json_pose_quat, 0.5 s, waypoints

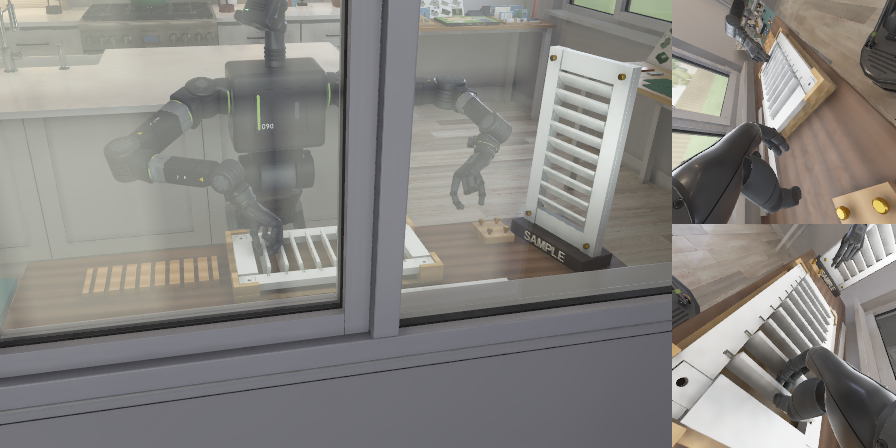R 472 -126 838, 22 -12 -97, 6 99 -11, 5, tips 15 37 124, 24 56 125, 7 57 126, -10 43 55, -22 41 51. L 462 459 906, 42 5 -91, -12 99 0, 53, tips 15 -13 124, 24 -81 126, 6 -81 125, -10 -40 66, -22 -39 59. Base. Camera 1936 -357 1653, -86 25 -45, 27 96 1
{"right": {"position": [0.472, -0.126, 0.838], "rotation": [0.114, 0.024, 0.991, -0.059], "gripper": 0.005, "thumb": [0.015, 0.037, 0.124], "index": [0.024, 0.056, 0.125], "middle": [0.007, 0.057, 0.126], "ring": [-0.010, 0.043, 0.055], "little": [-0.022, 0.041, 0.051]}, "left": {"position": [0.462, 0.459, 0.906], "rotation": [0.214, -0.060, 0.975, 0.012], "gripper": 0.053, "thumb": [0.015, -0.013, 0.124], "index": [0.024, -0.081, 0.126], "middle": [0.006, -0.081, 0.125], "ring": [-0.010, -0.040, 0.066], "little": [-0.022, -0.039, 0.059]}, "base": [0.000, 0.000, 0.000]}

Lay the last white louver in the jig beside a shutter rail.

{"right": {"position": [0.471, -0.127, 0.839], "rotation": [0.111, 0.024, 0.992, -0.060], "gripper": 0.000, "thumb": [0.015, 0.039, 0.124], "middle": [0.007, 0.056, 0.125], "ring": [-0.010, 0.044, 0.055], "little": [-0.021, 0.041, 0.051]}, "left": {"position": [0.476, 0.442, 0.905], "rotation": [0.205, -0.101, 0.974, 0.009], "index": [0.024, -0.080, 0.125], "middle": [0.006, -0.080, 0.125], "ring": [-0.010, -0.039, 0.066], "little": [-0.021, -0.039, 0.059]}}
